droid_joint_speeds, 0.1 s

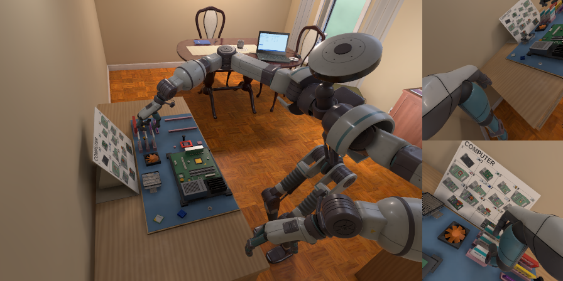R joints 126 63 -108 93 73 -47 35, 825 -416 144, -1 0 -100, 100 6 -1, 11, tips 24 36 134, 26 80 135, 9 54 93. L joints 56 100 -29 129 85 -48 18, 557 415 237, 0 1 -100, -94 34 1, 119, tips 22 14 152, 30 -130 154, 6 -130 154. Torso joints 429. Base. Camera 918 674 949, -31 -72 -63, -94 33 9

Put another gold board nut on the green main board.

[-0.27, -0.01, 0.14, -0.59, 0.66, 0.25, -1.10, 0.91, 0.000, 0.000, 0.000, 0.000, 0.000, 0.000, 0.000, 0.000, 0.000, 0.00, 0.00, 0.00, 0.00, 0.00, 0.00, 0.00, 0.00, 0.000, 0.000, 0.000, 0.000, 0.000, 0.000, 0.000, 0.000, 0.000, -0.001, 0.000, 0.000, 0.00]
